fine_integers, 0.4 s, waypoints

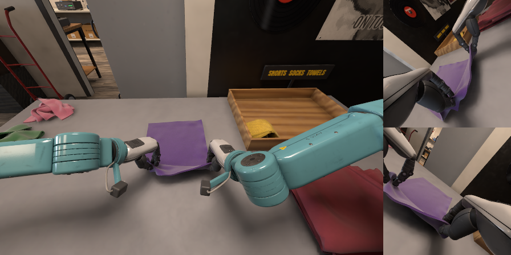R 450 -60 883, 18 16 -97, 98 9 20, 0, tips 15 36 125, 21 49 125, 5 50 127. L 450 118 883, 10 -7 -99, -82 56 -13, 2, tips 14 -36 125, 21 -53 126, 4 -53 126. Base. Head 0 43. Camera 188 0 1281, 73 0 -68, 0 -100 0
45025,-6049,88281,20696,22939,3772,0,1519,3589,12478,2124,4887,12516,451,4960,12679,45020,11846,88347,-14304,27254,-1761,199,1420,-3601,12479,2107,-5266,12590,419,-5334,12554,0,0,0,2,7488

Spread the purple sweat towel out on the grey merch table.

44225,-6049,87481,21116,23156,3165,0,1908,6966,10837,1823,2726,11337,475,3568,11870,44220,11846,87547,-14416,27477,-1145,0,1941,-7078,10793,1886,-2903,11394,492,-4267,11957,-13,35,0,-28,7489
